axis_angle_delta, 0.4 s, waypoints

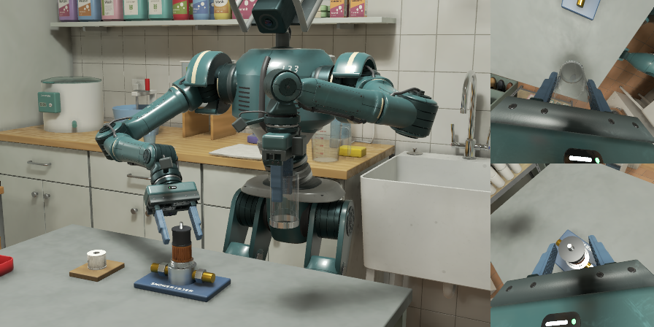R 540 -4 116, 47 57 -67, 77 -63 1, 61. L 507 209 227, -1 1 -100, -99 -12 0, 56. Base. Camera 1613 687 528, -87 -44 -20, -45 89 0

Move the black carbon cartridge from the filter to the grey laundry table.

right position: 0.0 0.0 0.1; rotation: 0.04 -1.00 -0.02 0.1; gripper: 5.1
left position: 0.0 0.0 0.0; gripper: 4.6
base: 0.0 0.0 0.0
